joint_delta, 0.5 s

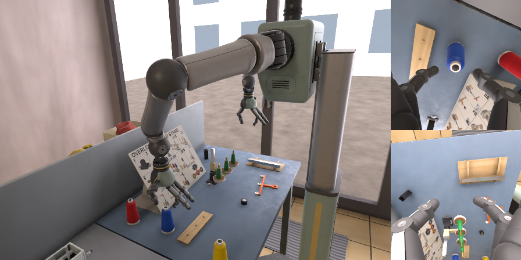R joints 97 67 -124 136 -68 -17 -25, 323 -301 248, 0 0 -100, -100 0 0, 56, tips 0 -38 145, 23 102 129, 0 36 146, -23 103 129. L joints 79 69 -121 104 -50 -13 -43, 385 412 127, 0 0 -100, 96 27 0, 57, tips 0 38 145, 23 -103 129, 0 -37 147, -23 -102 129. Torso joints 927. Base. Camera -169 1039 701, 51 -80 -33, -85 -52 -5

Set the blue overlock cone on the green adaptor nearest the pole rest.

R500500500500500500500501t500500500i500500500m500501500r500500500 L443455495440558501488501t500500500i500500500m500500500r500501500 B500500500
